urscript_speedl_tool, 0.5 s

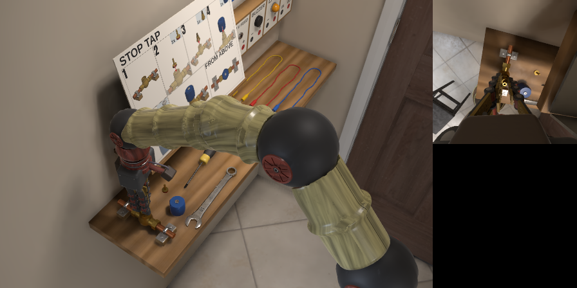R -155 946 658, 0 100 4, 32 -4 95, 14. Camera 1040, 2 74 67, 100 -3 0

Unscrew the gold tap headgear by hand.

speedl(in_tool([0.001, 0.000, -0.002, 0.01, -0.01, -1.90]), a=5)
rq_move(235)
